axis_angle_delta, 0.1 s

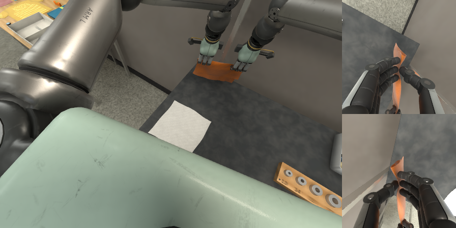R 709 -88 188, 27 5 -96, -95 -14 -27, 0, tips 0 -9 144, 23 6 145, 0 9 146, -23 7 146. L 684 77 191, 28 6 -96, 95 13 29, 0, tips 0 9 144, 23 -7 146, 0 -9 146, -23 -6 146. Base. Camera 115 24 655, 41 17 -90, 39 -92 0

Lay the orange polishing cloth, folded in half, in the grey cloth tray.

right position: 2.2 -0.2 0.6; rotation: -0.01 -0.73 0.69 4.0; thumb: 0.0 0.3 -0.1; index: 0.0 0.0 0.0; middle: 0.0 -0.5 -0.2; ring: 0.0 0.0 0.0
left position: 1.3 -0.5 0.5; rotation: -0.04 -0.67 0.74 4.0; gripper: 0.0; thumb: 0.0 -0.3 0.0; index: 0.0 0.0 0.0; middle: 0.0 0.4 -0.2; ring: 0.0 0.0 0.0
base: 0.0 0.0 0.0
